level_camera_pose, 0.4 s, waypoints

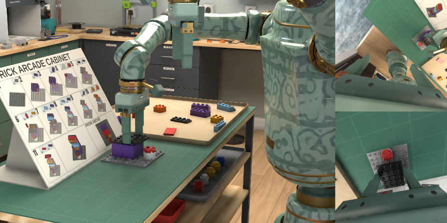R -87 436 1422, 1 100 -1, -39 0 -92, 63. L 33 193 1211, 0 100 0, -15 0 99, 110. Base. Camera 499, 0 25 97, 100 -1 0
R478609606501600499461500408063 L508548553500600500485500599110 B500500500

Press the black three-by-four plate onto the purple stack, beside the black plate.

R478610606501600499461500408053
